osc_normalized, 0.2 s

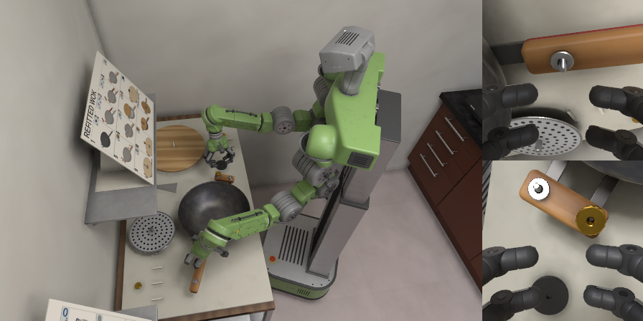R 473 52 109, -19 22 -96, 79 62 -1, 34, tips 18 -25 130, 18 25 130, -18 24 130, -18 -25 130. L 423 488 120, 39 -3 -92, 7 100 0, 37, tips 18 27 130, 18 -26 131, -18 -27 131, -18 27 131. Base. Camera 133 952 1327, 16 -61 -78, -96 -29 2

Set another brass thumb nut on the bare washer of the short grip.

[0.084, -0.286, -0.055, -0.111, -0.078, -0.059, 0.43, 0.000, 0.000, 0.000, 0.000, 0.000, 0.000, 0.000, 0.000, 0.000, 0.000, 0.000, 0.000, 0.000, 0.000, 0.000, 0.000, 0.000, 0.000, 0.42, 0.000, 0.000, 0.000, 0.000, 0.000, 0.000, 0.000, 0.000, 0.000, 0.000, 0.000, 0.000, 0.000, 0.000, 0.000]
